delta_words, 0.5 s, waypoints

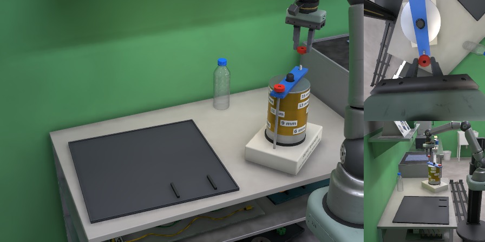R 366 690 1598, 0 100 0, -84 0 55, 32. Camera 1761, -1 51 86, 100 2 0

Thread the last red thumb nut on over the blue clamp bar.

R down 11 tipaway 0 close 4
